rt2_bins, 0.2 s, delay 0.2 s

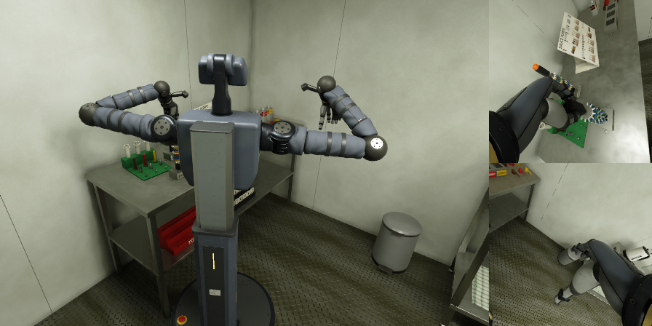R 330 -430 1179, 0 0 -100, 87 -50 0, 96, tips 15 -12 123, 21 106 124, 4 106 125, -13 107 122, -28 104 102. L 409 318 1116, 0 1 -100, -100 -9 0, 21, tips 16 -28 124, 23 -64 125, 6 -64 125, -10 -43 56, -22 -42 51. Base. Camera -953 -188 1613, 88 9 -46, 11 -99 2

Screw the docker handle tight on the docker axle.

0 128 128 128 128 128 128 0 128 128 128 128 128 128 128 128 128 128 128 128 128 128 128 128 128 128 128 128 50 239 128 128 128 128 128 128 128 128 128 128 128 128 128 128 128 128 128 128
